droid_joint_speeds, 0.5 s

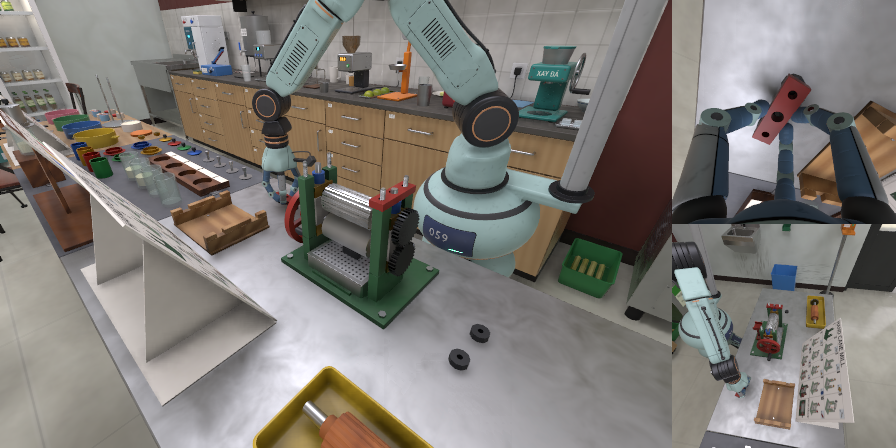R joints 51 30 106 13 39 -56, 283 -376 28, 0 1 -100, 100 -7 0, 23, tips 0 -27 146, 12 10 144, -12 10 144. Torso joints 208. Base. Camera 751 278 424, -61 -59 -52, -69 72 -1

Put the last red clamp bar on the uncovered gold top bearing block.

[0.02, -0.14, -0.03, -0.04, 0.17, 0.03, 0.96, 0.000, 0.002, -0.002, 0.010, -0.002, 0.004, -0.010, -0.003, 0.005, 0.000, 0.000, 0.000, 0.000]
